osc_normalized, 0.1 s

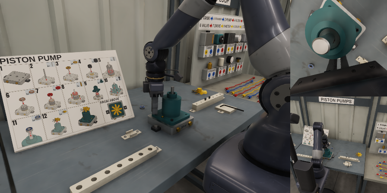R 451 54 56, 0 0 -100, -79 61 0, 13. Base. Camera -19 519 352, 70 -62 -34, -66 -75 1

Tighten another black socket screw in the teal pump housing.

[-0.004, 0.001, -0.003, 0.000, 0.000, 0.322, 0.76, 0.000, 0.000, 0.000]
